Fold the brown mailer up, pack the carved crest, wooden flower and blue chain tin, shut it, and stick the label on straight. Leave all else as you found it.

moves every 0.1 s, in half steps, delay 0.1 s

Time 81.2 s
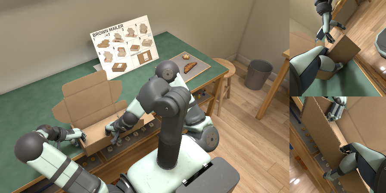C544 R465734422502600499425502566077t513492603i517583606m503580604r490577602e524635423 L427732411510599507421512440005t513465603i517448604m504447604r489443602e422643347

hold
Li500514495r500502500
L500500502500500500500
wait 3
L500500502t504474485m500506497r500503499
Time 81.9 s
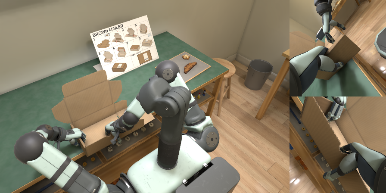C544 R465734423502600499425502566077t513492603i517583606m503580604r490577602e524635423 L427732411510599507421512440004t513464603i518448604m503447604r490445601e422643347

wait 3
Lt503478488i499512495
Lt501490496i500505498m500502499r500501500
Lt500501500i501500500m500499500r500499500
Li501499500
Li500499500m500499500r500499500
Lt500500499m500499500r500499500
Lt500501500i499498500m500498500r500498500
Lm500498500r500498500
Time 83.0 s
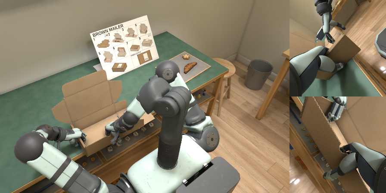C544 R465734423502600499425502566077t513492603i517583606m503580604r490577602e524635423 L427732411510599507421512440009t513467603i518445605m503444604r490444601e422644346

Lt500501500
L500500502505500493500
L503498504510500486500
L500498502514500482500
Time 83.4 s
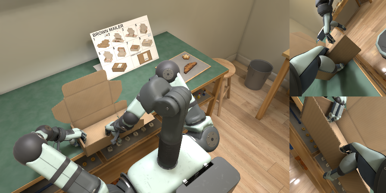C544 R465734423502600499425502566077t513492603i517583606m503580604r490577602e524635423 L427732411513599509421516440013t512468604i517443605m503442604r490442601e421644346

L500500502514500482500
L500506500508500487500t500498499
L500514502503500493500t500497499i501501500m500501500
L500520502t500497499i501502500
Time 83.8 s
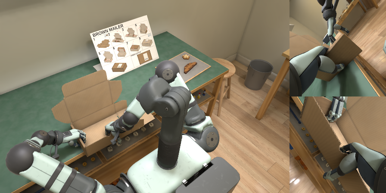C544 R465734422502600499425502566077t513492603i517583606m503580604r490577602e524635423 L427732411523596517424529442014t513469604i517443605m503442604r490442601e416650342

L500524502t500496499
L500526500
L500530500t501494498i500502499
L500530498i500502499m500501499
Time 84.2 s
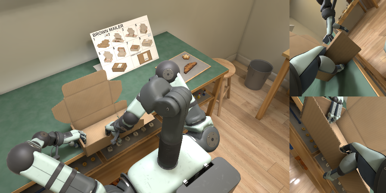C544 R465734422502600499425502566077t513492603i517583606m503580604r490577602e524635423 L428734412523596518423529443015t512471604i518444605m503443604r490442601e415652343

L498528498498500498500t501492498
Lt501500500i500499500m500499501r500499501
Lt500503501i499497501m500502502r500498501
Lt500498500i499500501m500499501r500499500
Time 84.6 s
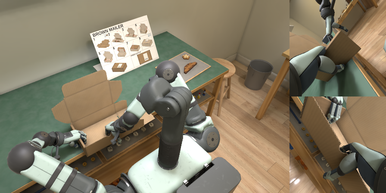C544 R465734422502600499425502566077t513492603i517583606m503580604r490577602e524635423 L428734412522596518423529443016t513472604i518443604m503443604r490441602e415652343

Lt501493498i499504499m500501499r500501500
Lt501490497i500507499m500502499
L499530496t501491497i500505499m500502499
L499534496r500501500
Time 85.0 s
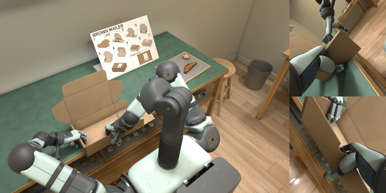C544 R465734422502600499425502566077t513492603i517583606m503580604r490577602e524635423 L428734412522596518423529443015t513471604i517444605m503443605r490441602e415652343

L497536496t501493498r500501500
Li500502499
Lm501500500
Lr500501500
L497504505500500500500t501492498i500503500
Lt501491498m500501500
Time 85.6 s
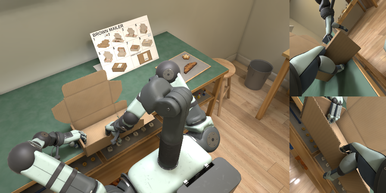C544 R465734422502600499425502566077t513492603i517583606m503580604r490577602e524635423 L428734412522596518423529443015t513471603i518444604m504443605r490442602e415652344

Li500504499r500501500
Lt500490497r500501500
hold
L500500502500500500500
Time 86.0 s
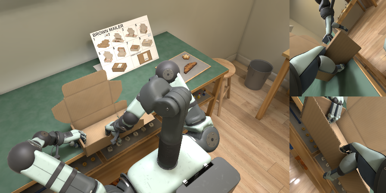C544 R465734423502600499425502566077t513492603i517583606m503580604r490577602e524635423 L427734412521596519422528444014t514471604i518446604m504444605r490443602e416651344

hold
hold
L500502502
L500500502500500500500
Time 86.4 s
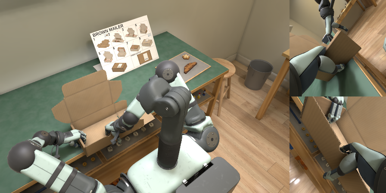C544 R465734423502600499425502566077t513492603i517583606m503580604r490577602e524635423 L427734412520596518422527444014t514471604i518446604m504444605r490443602e416651344

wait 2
Lt499490497m500501500r500501500
Lt499492498
Lt500497499i500501500
Lt500501500i500499500m500499500r500499500
Lr500498500
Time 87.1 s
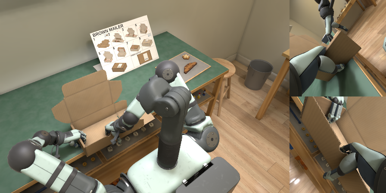C544 R465734423502600499425502566077t513492603i517583606m503580604r490577602e524635423 L427734412520596518422527443014t513471604i518446604m504445605r490444602e416650344

Lt500501500i500499500m500498500
Li500499500m500498500r500498500
Lt500502500i500498500m500497500r500497500
hold
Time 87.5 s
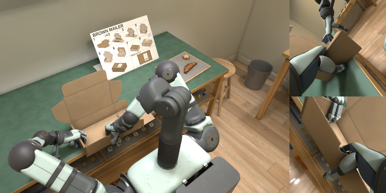C544 R465734423502600499425502566077t513492603i517583606m503580604r490577602e524635423 L427733412520596518422527444018t514473604i518443605m504442605r490442602e416650344

hold
Lr500501500
L500504500498500500500
L502512498494498501500r500502500
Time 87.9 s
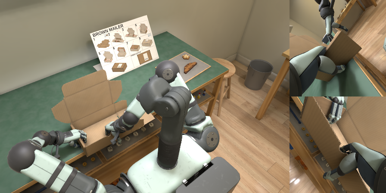C544 R465734423502600499425502566077t513492603i517583606m503580604r490577602e524635423 L427733412520596519422527444022t513475604i518441605m504440605r490439602e416651344

L501518496488498504500
L501510496487498508500m500501500
L504500497487500510500t501501500i500501499m500502500
L504490501490500512500m500503500
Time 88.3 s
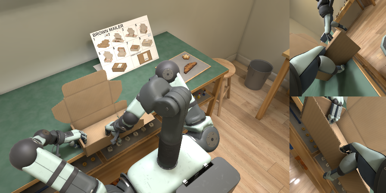C544 R465734423502600499425502566077t513492603i517583606m503580604r490577602e524635423 L427734411517598514422522441021t513474604i518441605m504440605r490440602e418649345

L505484503490500512500r500502500
L502486502493500509500i500501500
Lm500502499r500501500
hold
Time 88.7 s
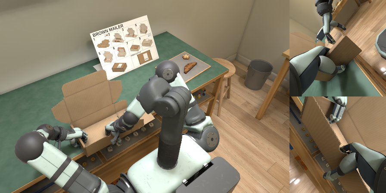C544 R465734423502600499425502566077t513492603i517583606m503580604r490577602e524635423 L428732411510599507421512440021t513475604i518442604m504442605r490441602e422644347

Lt499501501i500498502m500501500
Lt499498500i500501501m499500500
Li500502501
Lt500496500i500505500
Lt500497500i500505500
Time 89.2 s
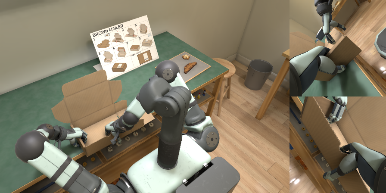C544 R465734423502600499425502566077t513492603i517583606m503580604r490577602e524635423 L428731411510599507421512440020t513474604i518442605m503441605r490441602e423643347

Lt500497500i500500499
Lt500497500i500499499
Lt500497500
Lt500501500
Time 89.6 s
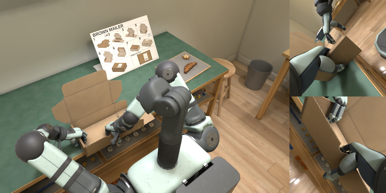C544 R465734423502600499425502566077t513492603i517583606m503580604r490577602e524635423 L428731411510599507421512440017t513471604i518442605m503442605r490442602e423643347

Lt501489496i499507499m501504499r500502499
L500500502t503478490i499514497m501507498r500504499
Lt504470484i499518494m501510497r500505499
hold
Lt503474486i500513495r500503499
